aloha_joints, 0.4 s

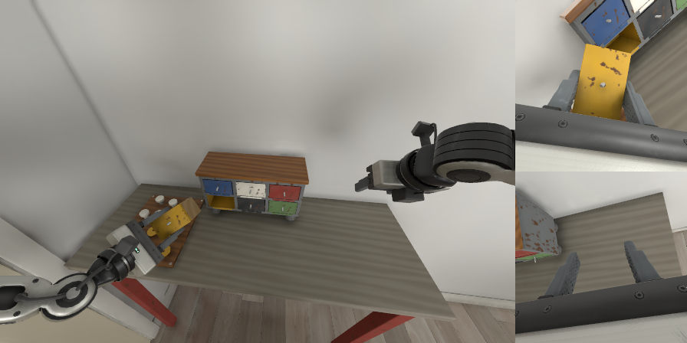R joints 120 57 -122 125 66 -62 -107, 471 -216 236, 56 2 -83, 5 -100 0, 62. L joints 87 89 -147 133 -67 -49 -97, 370 286 133, 94 -24 -24, -34 -60 -72, 56. Torso joints 481. Base. Camera 125 14 527, 78 12 -62, 16 -99 0
[1.524, 1.557, -2.568, 2.320, -1.169, -0.856, -1.701, 0.51, 2.101, 0.986, -2.134, 2.188, 1.152, -1.079, -1.868, 0.57, 0.481, 0.000, 0.000, 0.000]

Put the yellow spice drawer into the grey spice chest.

[1.006, 1.212, -2.256, 2.121, -1.406, -1.167, -2.117, 0.42, 2.101, 0.987, -2.135, 2.188, 1.152, -1.078, -1.867, 0.57, 0.481, 0.000, 0.000, 0.000]
